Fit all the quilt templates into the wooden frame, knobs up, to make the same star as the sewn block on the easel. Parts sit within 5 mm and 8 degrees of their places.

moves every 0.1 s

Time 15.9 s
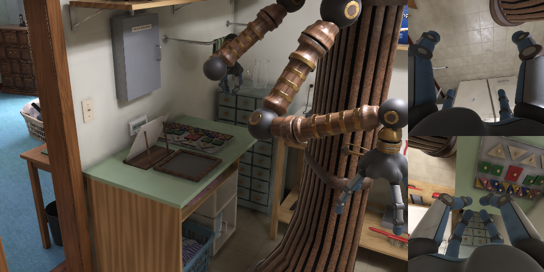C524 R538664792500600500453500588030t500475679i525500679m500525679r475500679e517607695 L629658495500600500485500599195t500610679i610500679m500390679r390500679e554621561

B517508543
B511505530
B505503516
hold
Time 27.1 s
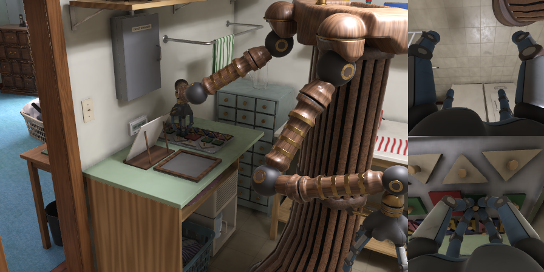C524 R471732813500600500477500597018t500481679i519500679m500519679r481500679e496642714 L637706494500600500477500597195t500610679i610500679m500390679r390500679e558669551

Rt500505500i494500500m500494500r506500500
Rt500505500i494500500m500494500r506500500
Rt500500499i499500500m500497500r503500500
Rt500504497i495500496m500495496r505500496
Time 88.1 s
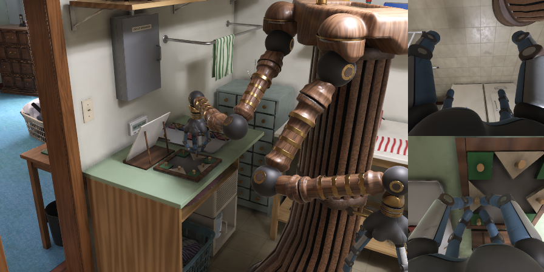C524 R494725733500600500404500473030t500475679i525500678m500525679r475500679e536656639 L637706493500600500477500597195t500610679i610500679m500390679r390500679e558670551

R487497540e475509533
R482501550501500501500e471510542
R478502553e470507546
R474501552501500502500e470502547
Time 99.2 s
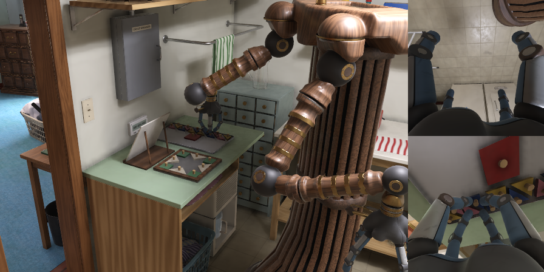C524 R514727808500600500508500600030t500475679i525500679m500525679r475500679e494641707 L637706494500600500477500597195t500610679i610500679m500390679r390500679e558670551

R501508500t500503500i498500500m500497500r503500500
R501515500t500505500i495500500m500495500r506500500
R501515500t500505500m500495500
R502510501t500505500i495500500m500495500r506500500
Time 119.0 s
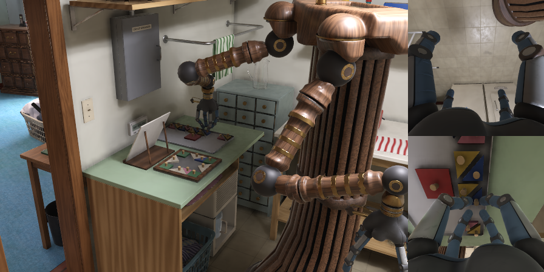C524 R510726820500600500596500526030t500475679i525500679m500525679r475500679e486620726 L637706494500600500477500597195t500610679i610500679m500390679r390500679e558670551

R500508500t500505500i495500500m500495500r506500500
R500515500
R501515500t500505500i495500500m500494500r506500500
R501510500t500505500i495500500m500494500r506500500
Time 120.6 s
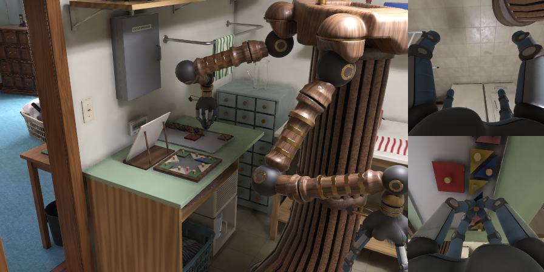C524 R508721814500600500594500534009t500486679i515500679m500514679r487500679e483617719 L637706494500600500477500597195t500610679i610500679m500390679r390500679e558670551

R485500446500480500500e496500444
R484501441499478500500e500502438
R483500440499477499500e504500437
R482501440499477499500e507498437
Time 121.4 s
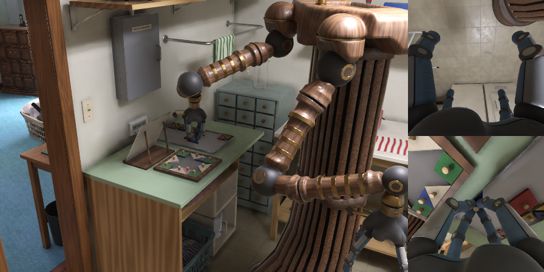C524 R490721759500600501548500588009t500486679i515500679m500514679r487500679e489616665 L637706493500600500477500597195t500610679i610500679m500390679r390500679e558670551

R479501442499478500500e524495447
R479501443499477500500e525494451
R478501443500477500500e528494453
R478501442500477500500e529494457
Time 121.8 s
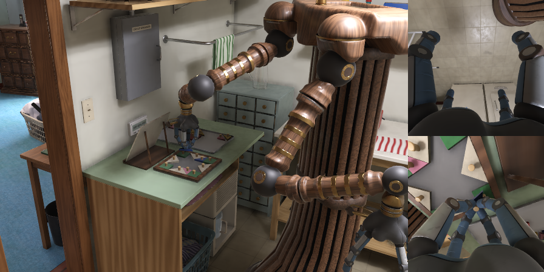C524 R481721737500600501519499598009t500486679i515500679m500514679r487500679e501614642 L637706493500600500477500597195t500610679i610500679m500390679r390500679e558670551

R478501442499478500500
R479501443499478500500
R480502447499479500500
R484503454499482500500
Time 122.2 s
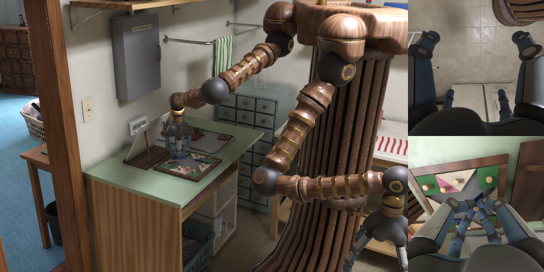C524 R470722709500600500482500598009t500486679i515500679m500514679r487500679e514613626 L637706493500600500477500597195t500610679i610500679m500390679r390500679e558670551

R489504469499488500500e515498486
R495505485499493501500e506498494
R498504495
hold
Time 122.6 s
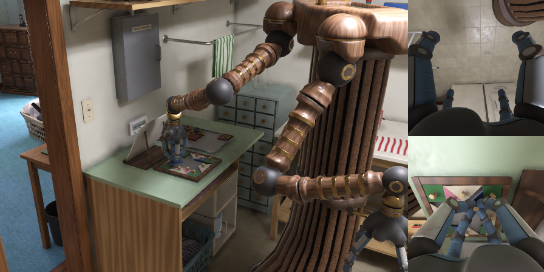C524 R468723702500600500472500596009t500486679i515500679m500514679r487500679e519612622 L637706493500600500477500597195t500610679i610500679m500390679r390500679e558670551

R500501501500500500500
hold
hold
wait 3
R502500503
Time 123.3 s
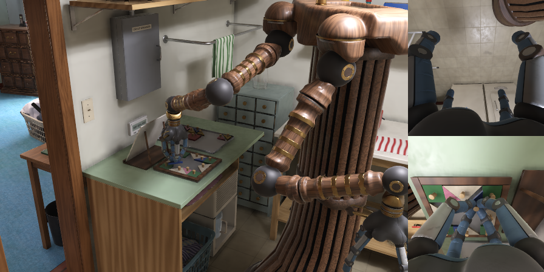C524 R468723702500600500472500596009t500486679i515500679m500514679r487500679e519612622 L637706493500600500477500597195t500610679i610500679m500390679r390500679e558670551

hold
R501501502
Rt500509495m499489494r511499494
hold
hold
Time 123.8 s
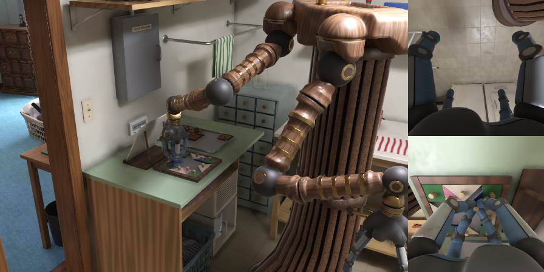C524 R468723703500600500472500596009t500486679i515500679m500514679r487500679e519613622 L637706493500600500477500597195t500610679i610500679m500390679r390500679e558670551

R501506500
R501511500
R501513501
R501512501500501500500
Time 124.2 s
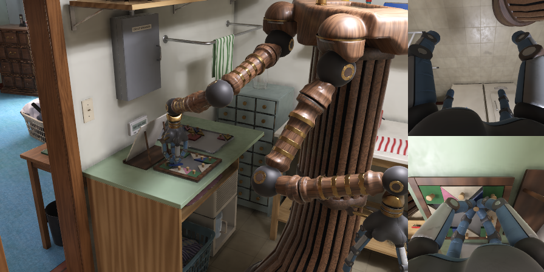C524 R468726703500600500472500596009t500486679i515500679m500514679r487500679e519615622 L637706493500600500477500597195t500610679i610500679m500390679r390500679e558670551

R501510501
R501508501
R500507500
R498506499
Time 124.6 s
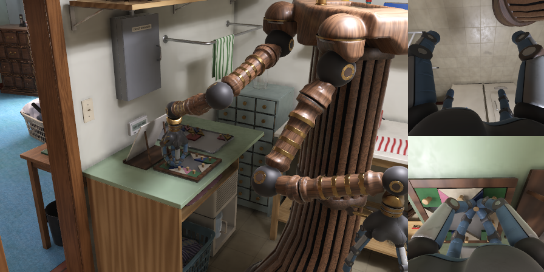C524 R468730703500600500473500596009t500486679i515500679m500514679r487500679e519617623 L637706493500600500477500597195t500610679i610500679m500390679r390500679e558670551

R497505499
R498504499
hold
R500501500
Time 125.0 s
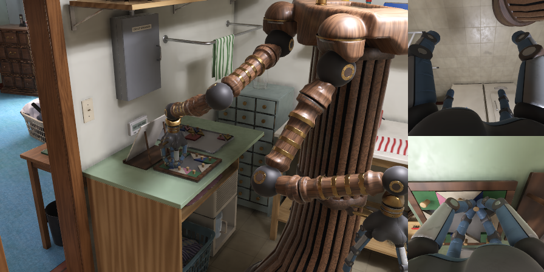C524 R467731702500600500473500596009t500486679i515500679m500514679r487500679e519618624 L637706493500600500477500597195t500610679i610500679m500390679r390500679e558670551

hold
hold
R501500501t500507496i491500495m500492496r508499496
Rt500502499i497500499m500497499r503500499
R501499501t500499500i501500500m500501500r499500500
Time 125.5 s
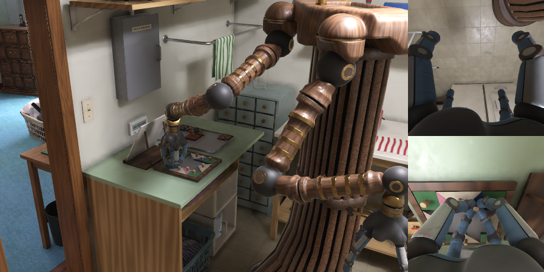C524 R467731702500600500473500596010t500485679i516500679m500515680r486500680e519617624 L637706493500600500477500597195t500610679i610500679m500390679r390500679e558670551

Rt500499500i501500500m500501500r499500500
Rt500498499i502500499m500502499r498500499
R500500501t500498499i502500499m500502499r498500499
Rt500495500i506500500m500506500r493500500
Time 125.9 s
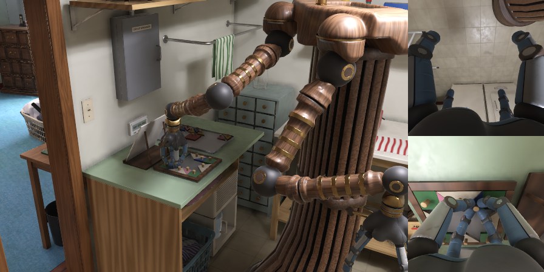C524 R467731702500600500473500596014t500483678i518500679m500517679r484500679e519617623 L637706493500600500477500597195t500610679i610500679m500390679r390500679e558670551

R501499501t500492500i509500500m500509500r490500500
R501495501i506500500m500507500
R501489501
R504485505500498500500r498500500
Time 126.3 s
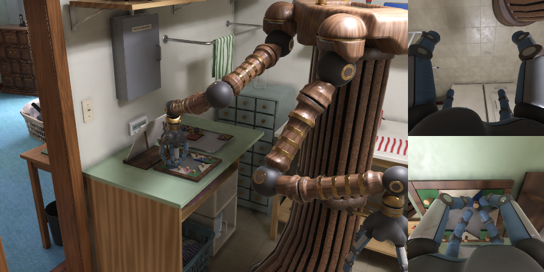C524 R467727702500600500473500596030t500475678i525500678m500525679r475500679e519616623 L637706493500600500477500597195t500610679i610500679m500390679r390500679e558670551

R508485511500495500500e497493500
R515490524500490500500
R523497537500485500500
R529501547500481500500
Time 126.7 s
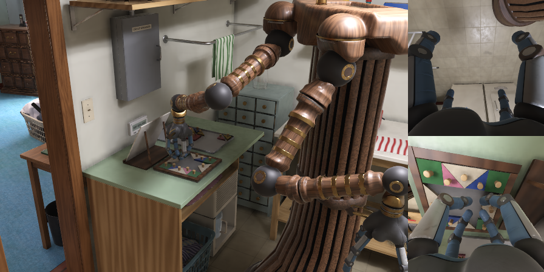C524 R475723714500600500456499590030t500475678i525500679m500525679r475500679e518618625 L637706493500600500477500597195t500610679i610500679m500390679r390500679e558670551

R532501552500479500500
R533501553500478500500e491531527
R533502552500478500500
R533501552500478499500
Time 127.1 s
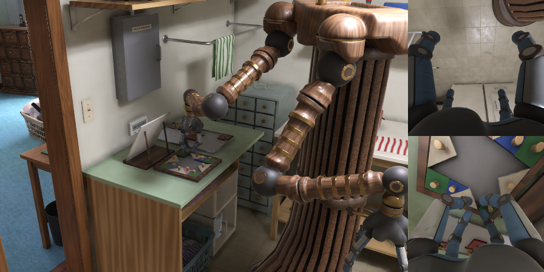C524 R489723736500600500429500570030t500475678i525500679m500525679r475500679e515632636 L637706493500600500477500597195t500610679i610500679m500390679r390500679e558670551

R533501552500478499500
R533501552500478500500
R532501552500478500500e499535543
R533502552500478500500e501534546
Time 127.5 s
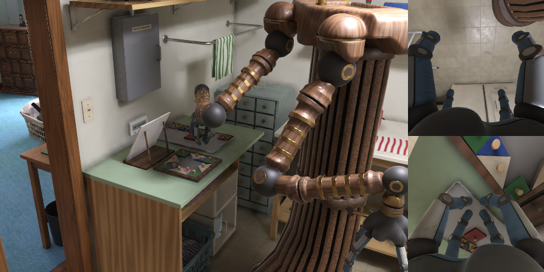C524 R503723759500600500410500543030t500475678i525500679m500525679r475500679e514648654 L637706493500600500477500597195t500610679i610500679m500390679r390500679e558670551

R533502552500478501500e505535548
R533501551500478501500e510534550
R533501551500478500500e513532551
R533501552501478500500e515530552
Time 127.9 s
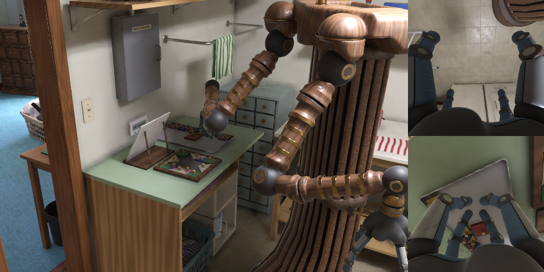C524 R518723781501600499400501510030t500475678i525500679m500525679r475500679e518663676 L637706493500600500477500597195t500610679i610500679m500390679r390500679e558670551

R532502551501479501500e517527551
R528504544500482501500e518522545
R524507535501485500500e516516535
R515507522501491500500e511509519
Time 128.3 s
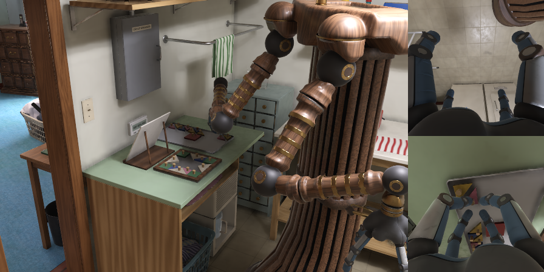C524 R529725799501600499401501484030t500475678i525500679m500525679r475500679e526673696 L637706494500600500477500597195t500610679i610500679m500390679r390500679e558670551

R505506509501496501500e505504507
R501504502
R500503500
hold
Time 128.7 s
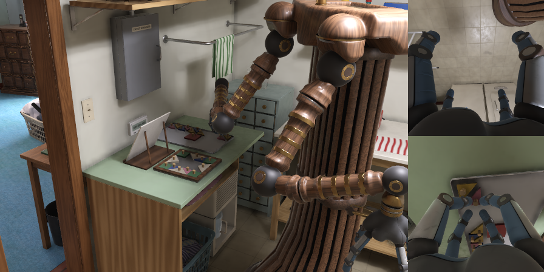C524 R529727800500600500402500482030t500475678i525500679m500525679r475500679e527674698 L637706493500600500477500597195t500610679i610500679m500390679r390500679e558670551

hold
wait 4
R501501499
hold
hold
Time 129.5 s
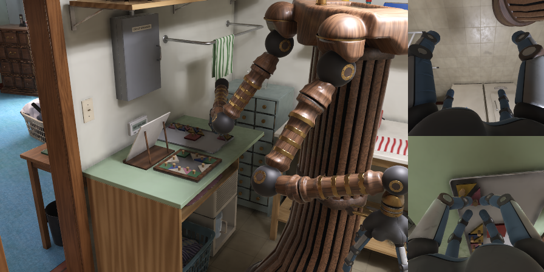C524 R529727800500600500402500482030t500475678i525500679m500525679r475500679e527674698 L637706493500600500477500597195t500610679i610500679m500390679r390500679e558670551

hold
R501508501t500504500i496500500m500495500r505500500
R501515500
R501514500t500504500i496500500m500495500r505500500
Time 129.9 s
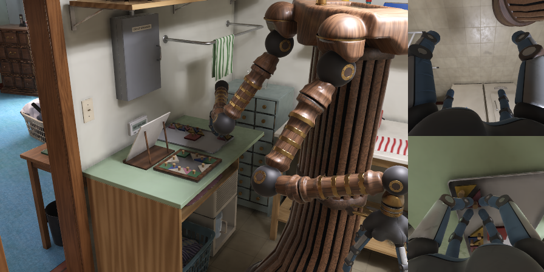C524 R529730800500600500402500482024t500478678i523500679m500522679r478500679e528675697 L637706493500600500477500597195t500610679i610500679m500390679r390500679e558670551

R502509500t500504500i495500500m500495500r505500500
R502506500t500504500i495500500m500495500r505500500
Rt500504500i495500500m500495500r505500500
Rt500504500i495500500m500494500r505500500
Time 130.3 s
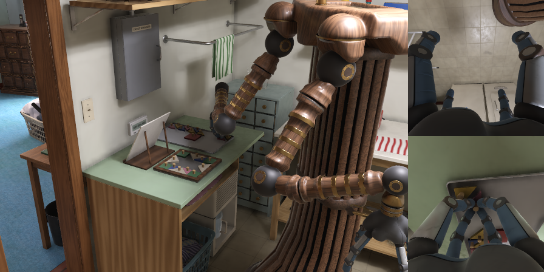C524 R530732800500600500402500482014t500483679i517500679m500516679r483500679e529675697 L637706493500600500477500597195t500610679i610500679m500390679r390500679e558670551

Rt500504500i495500500m500494500r506500500
Rt500500499i499500499m500498499r502500499
R501499501t500503498i495500497m500494496r506500496
R501493501t500506496i490500494m500490493r510500493
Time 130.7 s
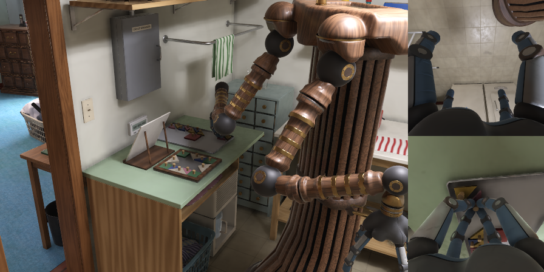C524 R530731800500600500402500482011t500484678i515500679m500514679r485499679e529675697 L637706493500600500477500597195t500610679i610500679m500390679r390500679e558670551

R501484499t500508496i488500493m500488493r512501493
R500477496500502500500e485490498
R498475490500506500500e471479491
R492484475500513500500e471475475
